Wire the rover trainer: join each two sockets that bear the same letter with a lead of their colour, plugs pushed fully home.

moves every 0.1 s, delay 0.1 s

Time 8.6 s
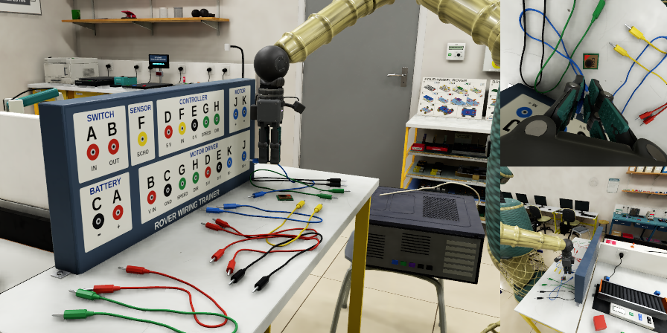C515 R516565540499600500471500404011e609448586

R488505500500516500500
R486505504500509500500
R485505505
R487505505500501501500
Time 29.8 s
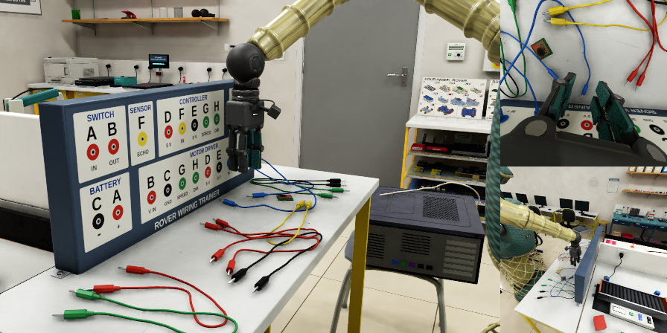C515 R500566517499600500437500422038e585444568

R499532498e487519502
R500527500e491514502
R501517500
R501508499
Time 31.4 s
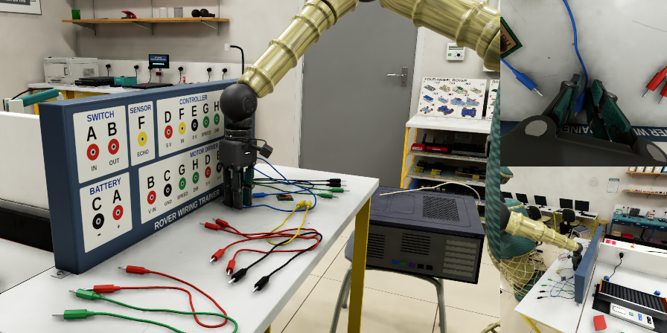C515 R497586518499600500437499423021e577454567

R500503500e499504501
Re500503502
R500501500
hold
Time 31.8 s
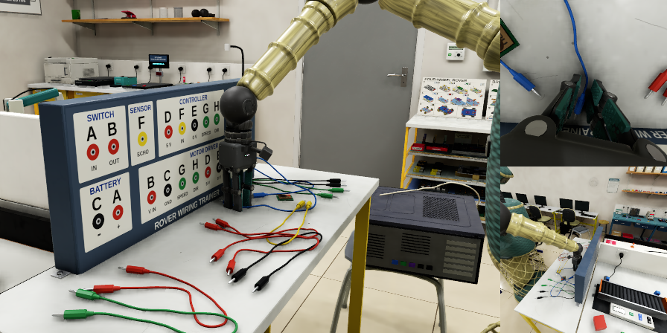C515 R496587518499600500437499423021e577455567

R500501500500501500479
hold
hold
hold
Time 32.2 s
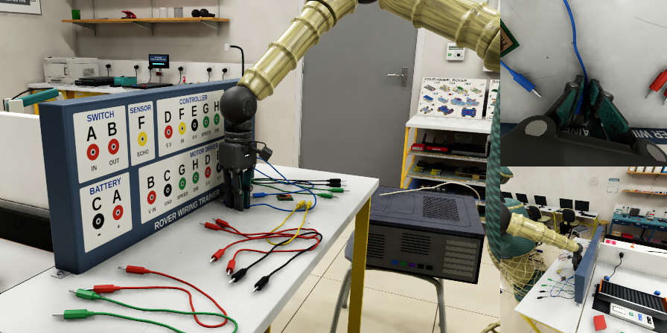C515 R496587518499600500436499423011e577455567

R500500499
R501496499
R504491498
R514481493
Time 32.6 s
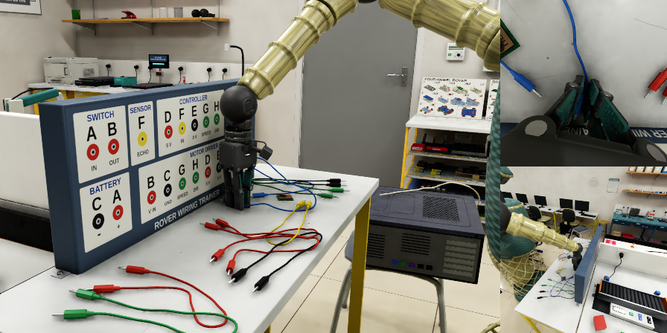C515 R497585518499600500436499423011e578454567

R526472487e519477502
R534466483e525472502
R538466482e527471501
R540467484500499499500e529472502
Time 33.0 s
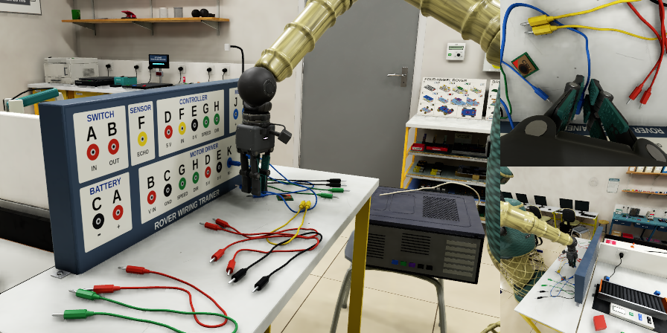C515 R511572511498600500436499423011e588442568

R540468489e533474505
R539471502500499499500e538480512
R538476516500498499500e544487519
R535482529500497499500e549495525
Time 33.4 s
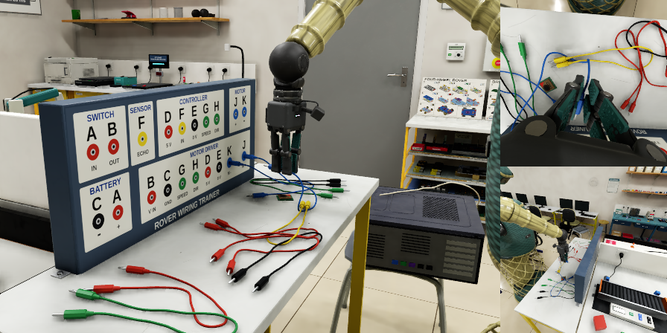C515 R528560512498600500438499422011e604432572

R533485538500497499500e553501528
R532486542500496499500e556504528
R533486544500496499500e559507527
R533486544501496499500e559510524
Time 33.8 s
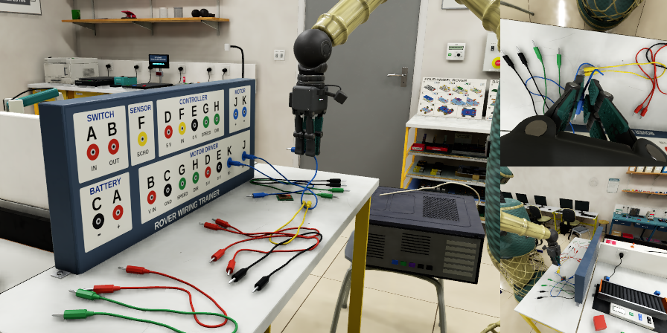C515 R542554529499600499442498418011e629434585

R529485543501496499500e557511521
R519485538501496499500e545510515
R507483532501496499500
R489482523501496499500
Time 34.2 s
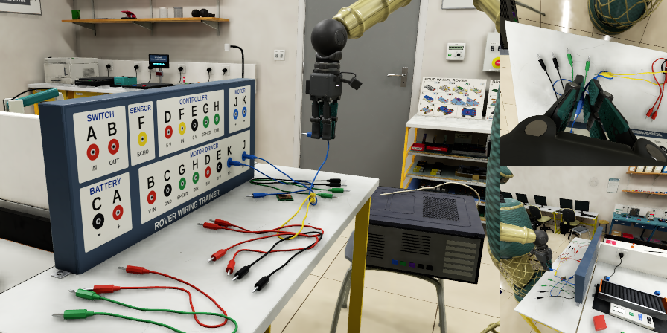C515 R551547545499600499447499415011e649439592

R473482513500495500500
R459482503500495500500e470494492
R452483498500496500500e461493489
R452485496500497500500e460493487
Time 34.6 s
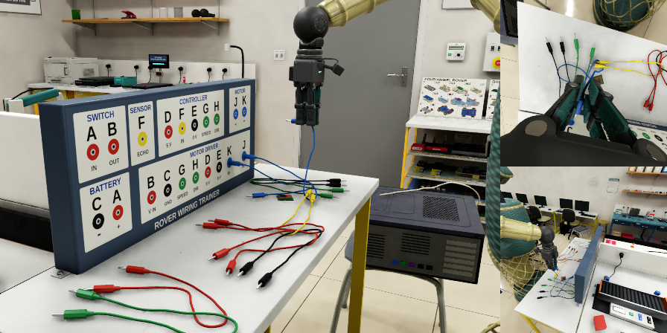C515 R535539548500600499453499412011e638436589

R456487495500497501500e464496488
R463490498e470499491
R469495501500499501500e476501493
R476501504e481503496
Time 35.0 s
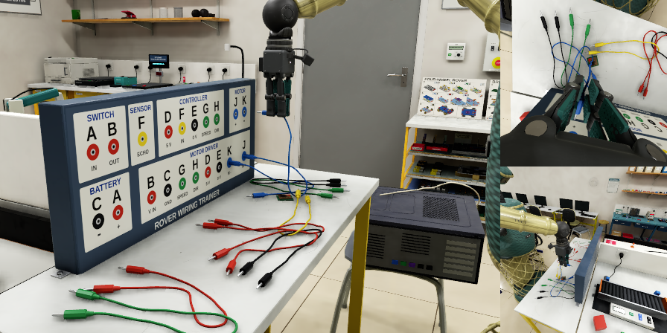C515 R519535548500600499456499410011e625435584

R481504506e485504498
R486504506e489504499
R490503505e493504499
R494502503
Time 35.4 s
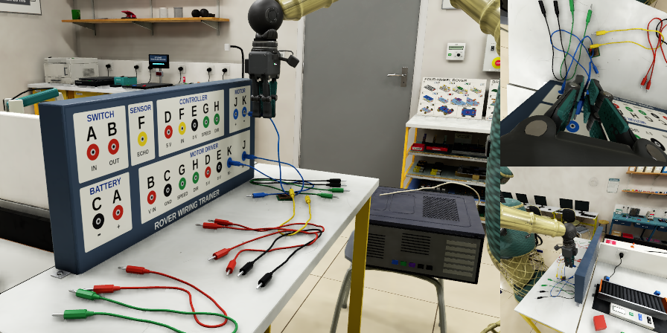C515 R512537550499600499456499410011e619437583

R497501501
hold
R500499500501499500500
R500499500
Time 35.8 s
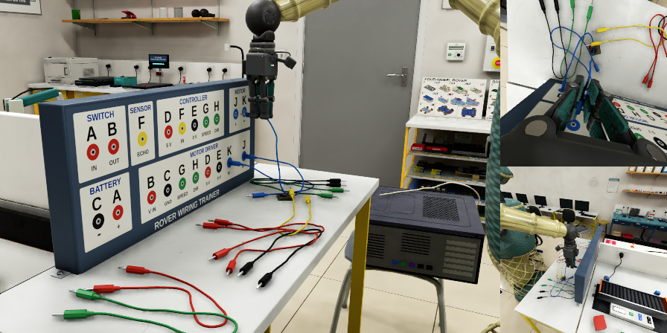C515 R511537551499600500456499410011e618437583

R500500499500500500500
R500500499
hold
hold
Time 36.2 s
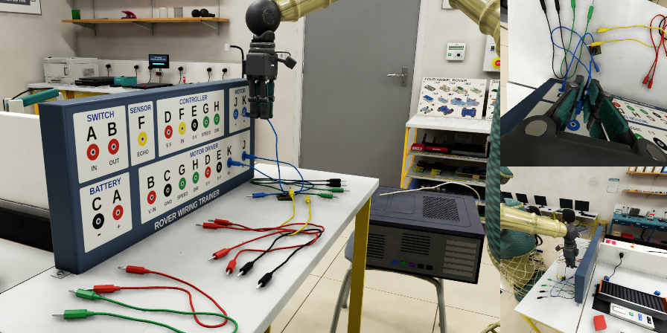C515 R511537551499600500456499410011e618437583

R497500500
R495500501
R493500502
R491500503
R492500503
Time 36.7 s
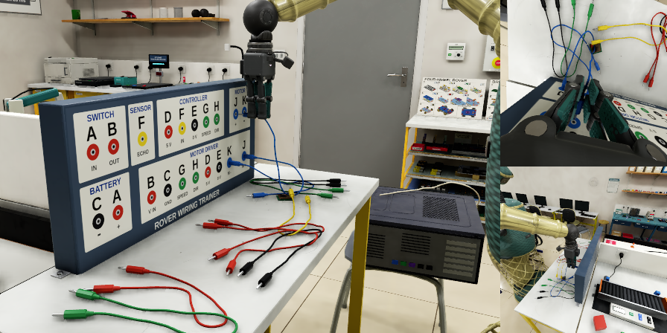C515 R509537552499600500456499410011e616438582

R494500502
hold
hold
hold
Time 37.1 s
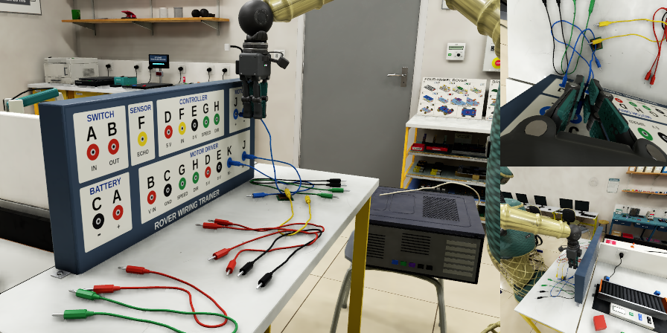C515 R507537552499600500456499410011e615438582

R496500502
R493499504
R488500506e493505501
R485500507
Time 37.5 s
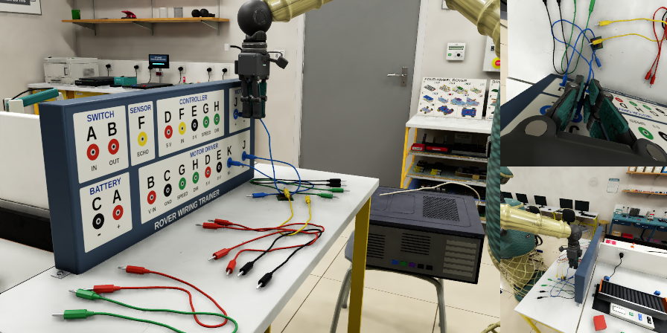C515 R505537553500600499456499410011e613439582

R485500508
R484500509
hold
hold
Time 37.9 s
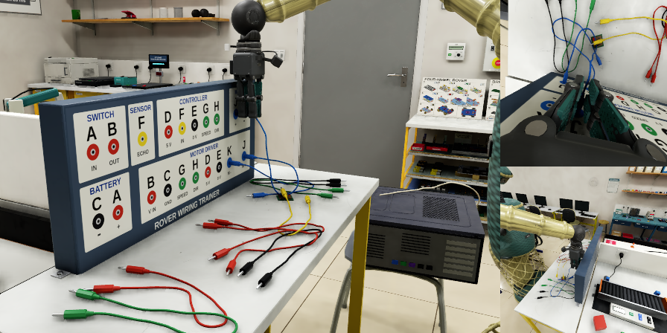C515 R503537554502600498456499410012e611440582

R491500504
R494500502
R498500500
R502500498501500503512
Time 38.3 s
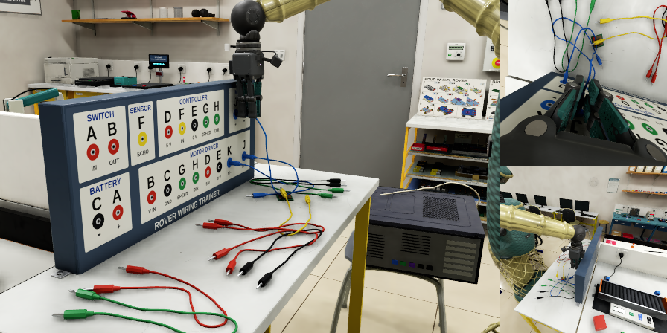C515 R503537554501600499456500410011e612439582

R502500498
hold
R501499499
hold
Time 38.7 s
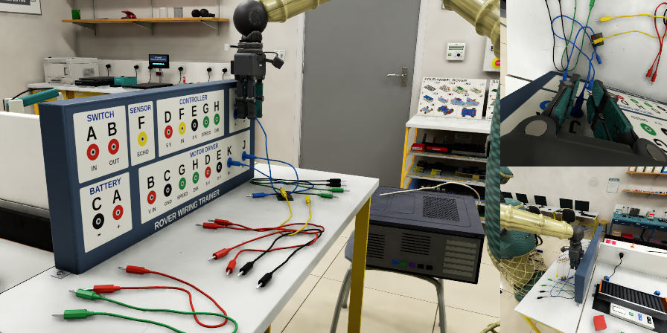C515 R504537554499600499456499410023e613439582

hold
hold
hold
R503495498
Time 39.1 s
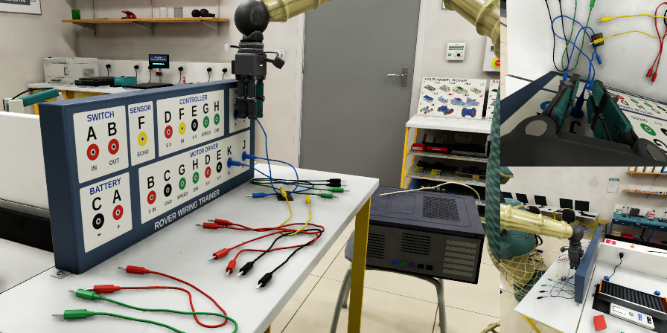C515 R504537554499600500456499410023e613438582

R508490496e509497502
R520484489e518493503
R531481482e526488502
R533486473e524487499
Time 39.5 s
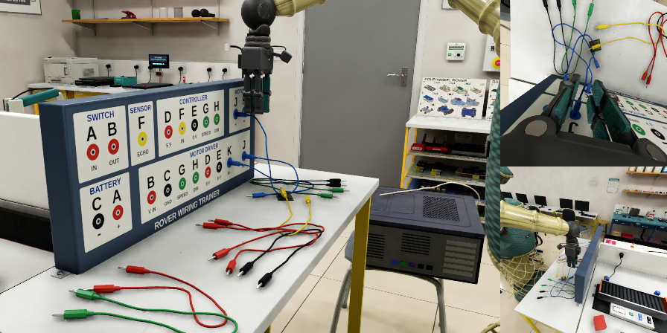C515 R512531550499600500456499410023e621435583

R529496464500498499500e514489497
R515508458500496499500e495492492
R502517454500495499500e479494488
R493522452499494499500e467498485
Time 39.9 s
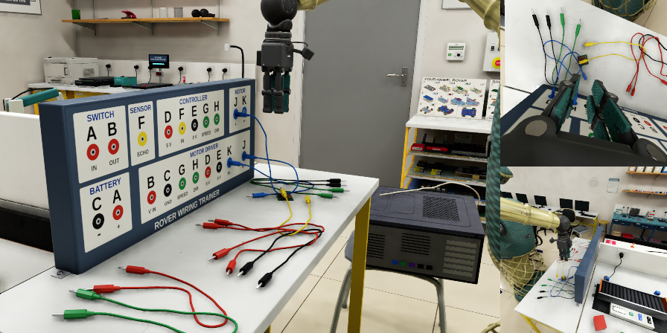C515 R519534532499600500461500408023e620431579

R489523452499494500500e462500482
R488524452500494500500e460502480
R487523452500494500514e460503479
R487524452499494500500e459504477
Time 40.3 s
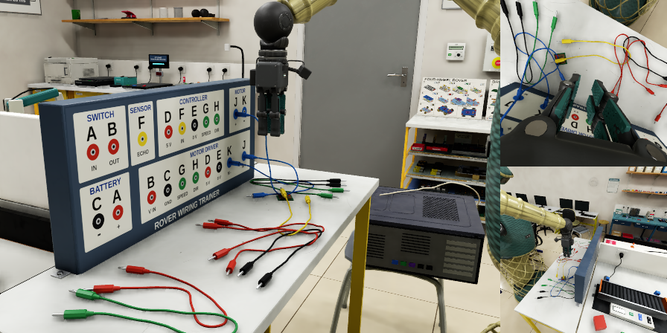C515 R514544512500600500469500405026e603431570

R487524452499494500500e460505476
R487523453499494501500e461507475
R487523454499494501500e462508474
R488522457499494500500e464509474
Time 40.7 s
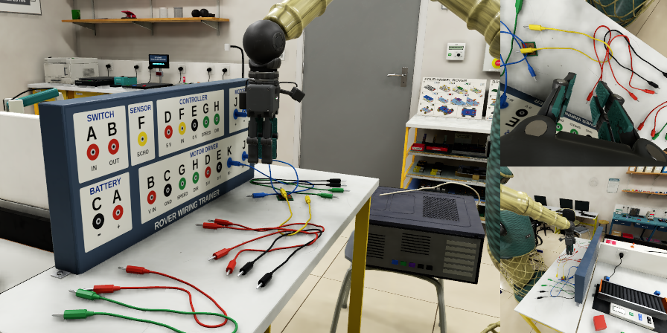C515 R509554491500600500478500402037e585434558

R488522463500495500500e468511476
R486525474500496501500e471515481
R483529486499497501500e475518488
R481533498e477522494
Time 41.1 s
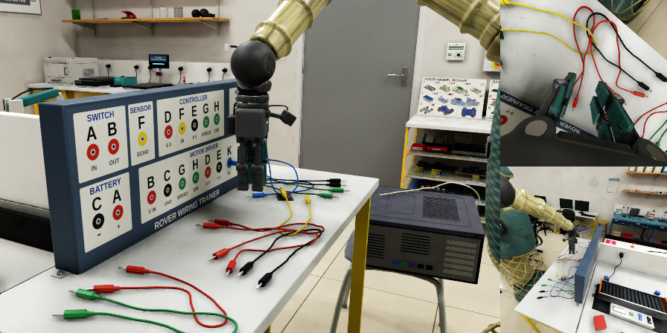C515 R503565479500600500484500401037e572440550

R480534506e480525497
R483531508e484522499
R487524507e488518500
R491514505e493511500
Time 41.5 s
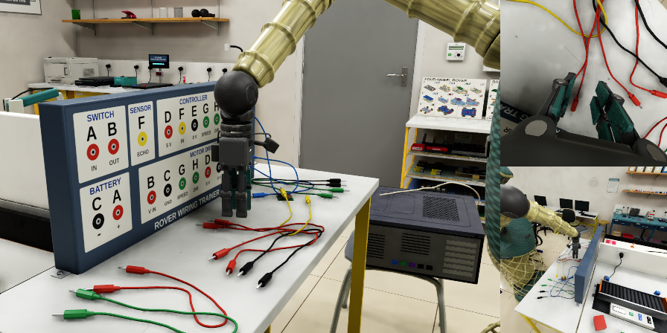C515 R495578482500600499484499401037e565449549

R495508503e496506499
Re499502499
hold
hold
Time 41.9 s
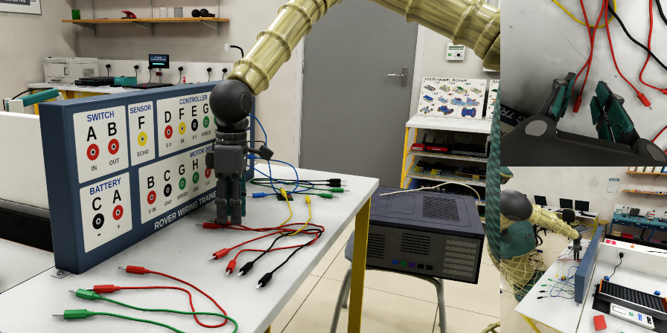C515 R494580483499600499484499401037e564451549

hold
R494501501500500500480
R486502502
R477504503
R471504504e488516496
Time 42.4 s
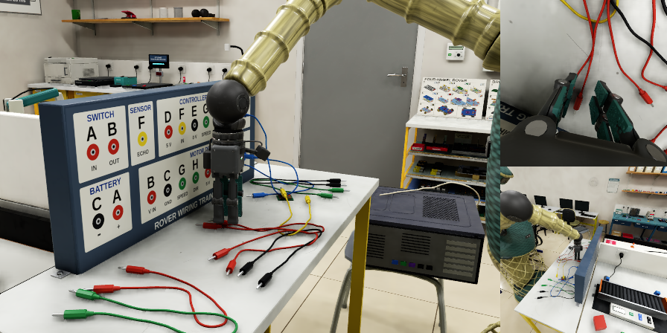C515 R490581484499600499484499401018e562454547

R470504505e489517497
R474504504e490514496
R485505502e493509496
R494506500e496506498
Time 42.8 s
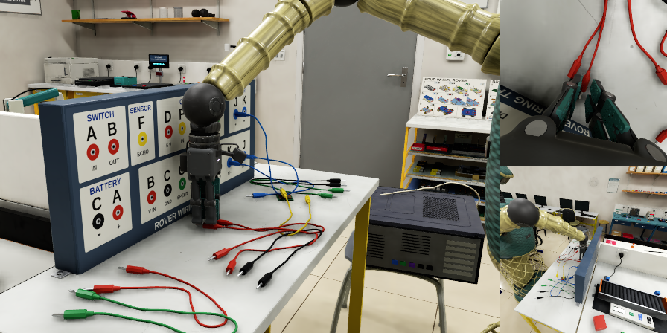C515 R478583486500600499484499401017e557460546

R498507499
R500505498
R502503494
R505501490500501500507
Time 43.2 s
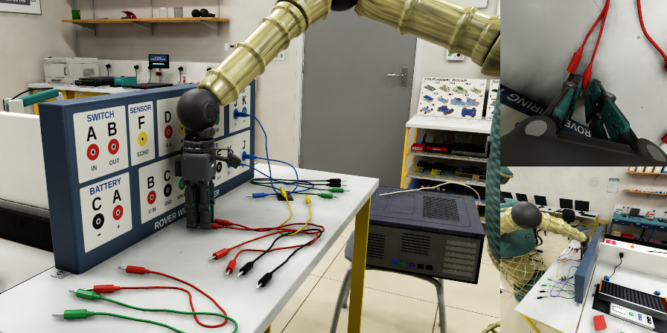C515 R477586485499600499484499401017e556461545

R512500490
R518499493
R521499496e507491504
R521499497e507492505
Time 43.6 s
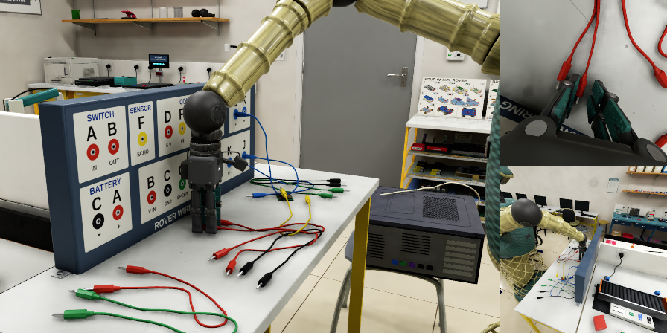C515 R483585481499600499484499401024e558457544

R516500498e505494503
R510499499e503496502
R506500499e501498501
hold
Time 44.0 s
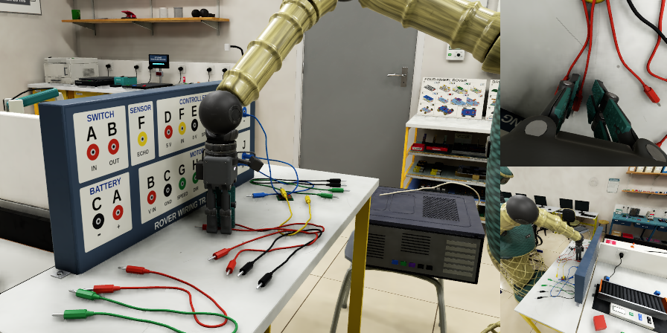C515 R489585481499600499484499401024e559455545

hold
hold
R500501500500499500500
R500502500
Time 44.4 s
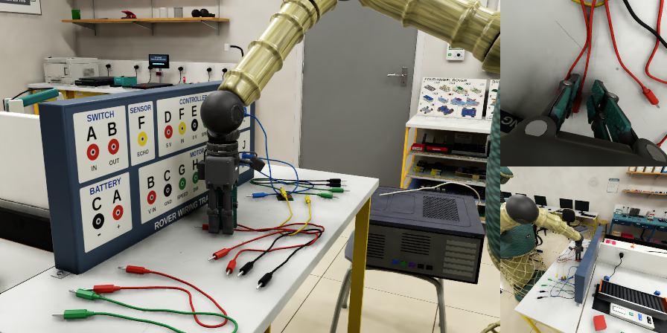C515 R489586481500600499484499401024e559455545

R500503500500499500500
R500502500
R500501500
R500501500500500500475
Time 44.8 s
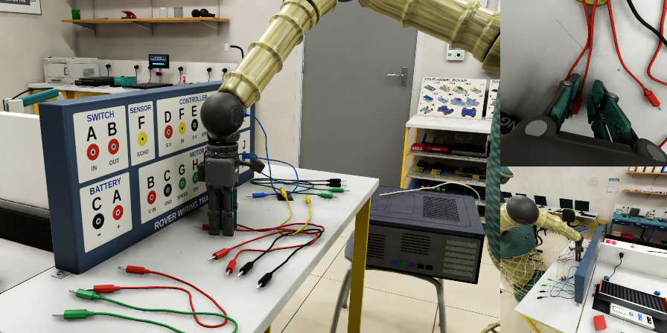C515 R489586481499600499485499401024e559456545

hold
hold
hold
R500499499
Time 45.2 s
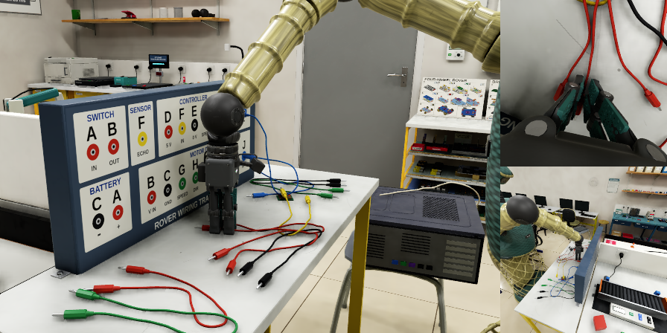C515 R489587481499600499485499401011e559456545

R501495499
R504489499
R511476499e513484505
R520464498e520476508
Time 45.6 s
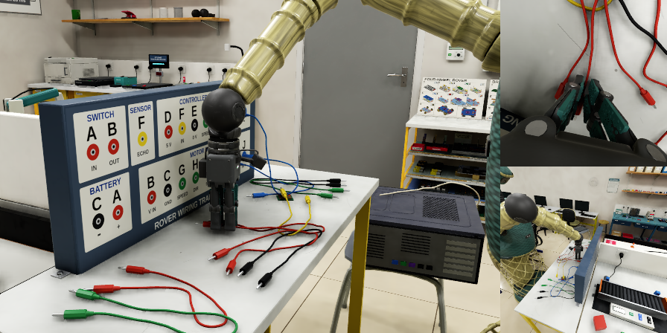C515 R492581480499600499485499401011e562452546

R525458500e526470510
R526459504500502500500e528471512
R522468517500505499500e529478516
R515480531500508499500e528487520
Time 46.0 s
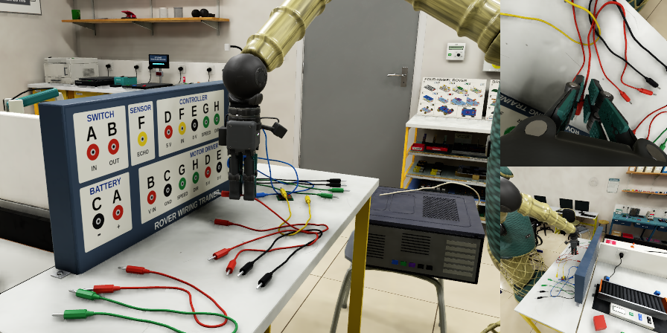C515 R502565483498600499482499402011e574439552

R507493543500511499500e524497524
R500500549500512499500e521502524
R498505548501512499500e517504521
R497506543501511500500e514505518
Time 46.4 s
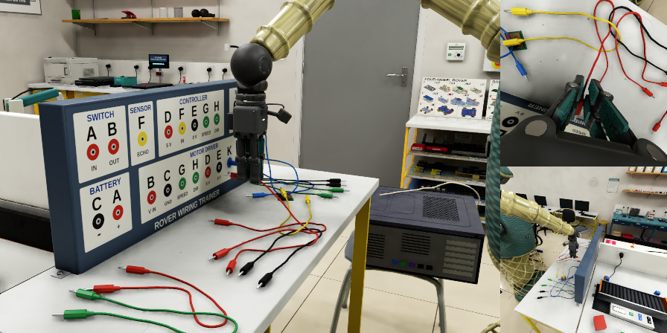C515 R503564503500600499465499406011e583440562

R495505536501508500500
R491505528501506500500
R487506519
R485506511500501500500
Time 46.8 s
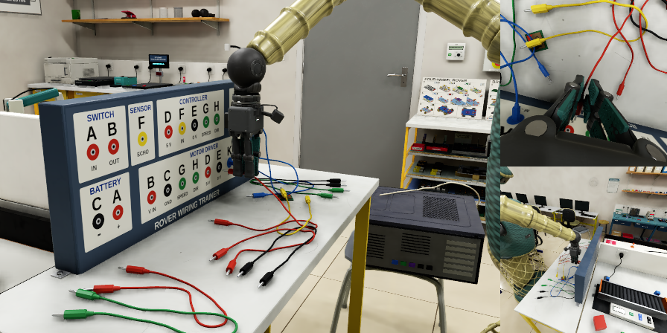C515 R500566516500600500457500410011e585442566

R487505507e494510502
R490504505
R494502503
R496500501
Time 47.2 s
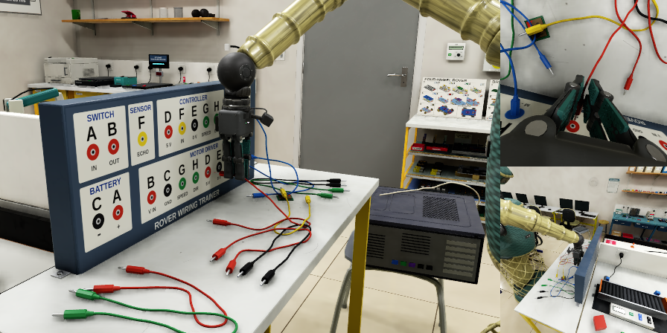C515 R495568518500600499456499410011e583445567

hold
hold
R500500500
hold
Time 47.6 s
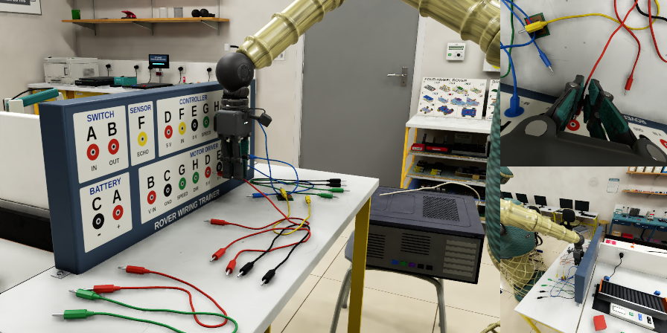C515 R495568518500600499456499410011e583446567

hold
R498500500500501501500
R496500501
R493500502
R491501503500501500500
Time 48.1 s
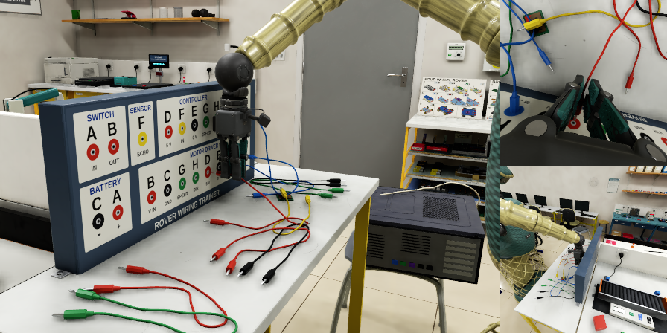C515 R493568519499600499456499410011e582446566

R492501503
R495500503
R497499502
hold
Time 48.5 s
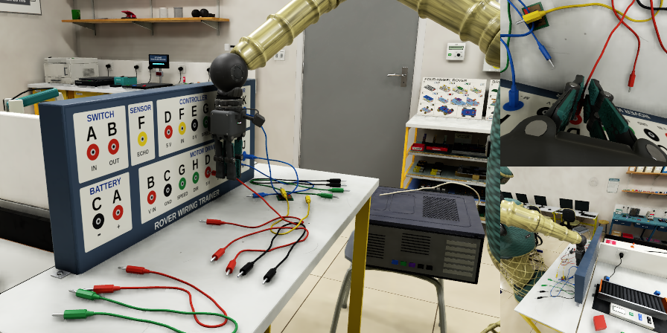C515 R491568520499600499455499411011e581447566

hold
R498500501
R497500501501500500510
R497500501501500500505
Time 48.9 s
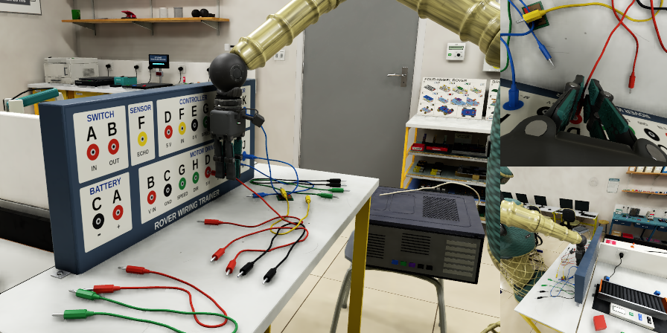C515 R490568520499600500455499411016e581447565

hold
hold
R502499499500500501500
R505500498501499502500
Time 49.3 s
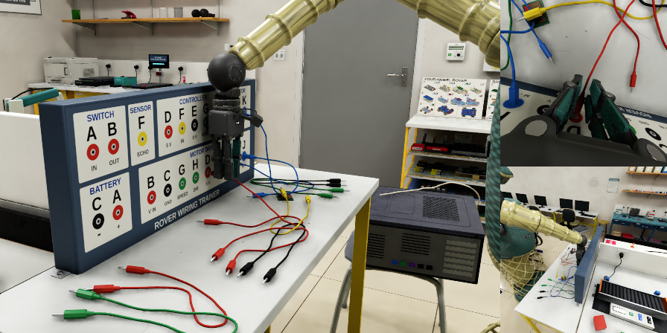C515 R490568520499600500455499411016e581447565

R508500497501499503500e506495502
R509500496501499504500e507494502
R508500497502500503500e505493499
R505500498501500502500
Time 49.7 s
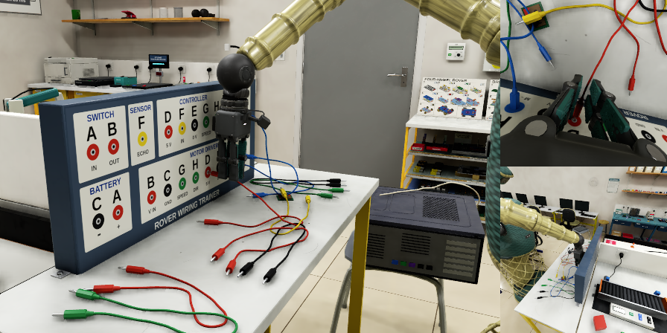C515 R494569519494600502456499410016e583444565

hold
hold
R500500500500500500491
hold
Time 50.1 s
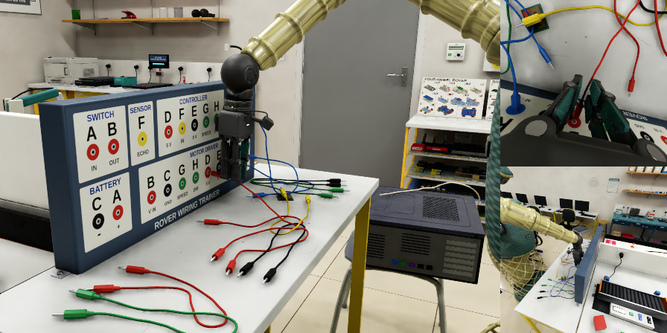C515 R494569519493600502456499410016e584444566

hold
hold
R499499499
R497499501
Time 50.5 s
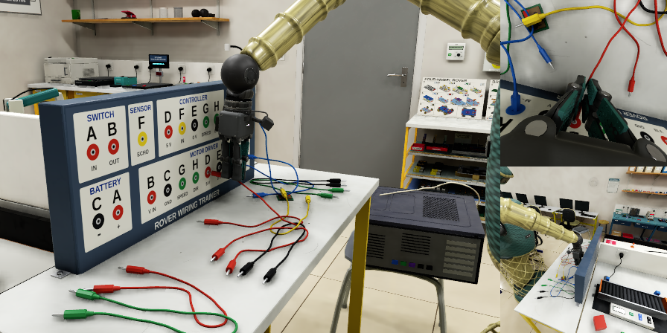C515 R494569519493600502456499410007e584443566

R494499503
R489499506
R486499508
R485499508
